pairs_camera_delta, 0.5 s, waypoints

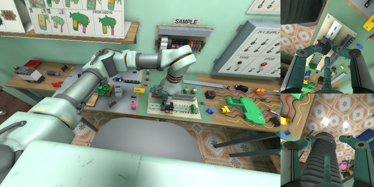R 517 189 339, 0 57 82, -12 81 -57, 73, tips 0 -45 147, 38 22 147, -38 22 147. L 136 26 521, 1 58 81, -80 -49 36, 33, tips 0 24 146, 21 -12 147, -22 -12 147. Base. Head 7 55. Camera 546, 0 -58 -82

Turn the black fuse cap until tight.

R: position x=+0 y=+0 z=+0 grip=+1 thumb thumb_x=+0 thumb_y=+0 thumb_z=+0 index index_x=+0 index_y=+0 index_z=+0 middle middle_x=+0 middle_y=+0 middle_z=+0 | L: position x=+0 y=+19 z=+31 rotation rx=+0.4 ry=-0.3 rz=-0.3 thumb thumb_x=+0 thumb_y=+0 thumb_z=+0 index index_x=+0 index_y=+0 index_z=+0 middle middle_x=+0 middle_y=+0 middle_z=+0 | base forward=+0 left=+0 turn_left=+0.0
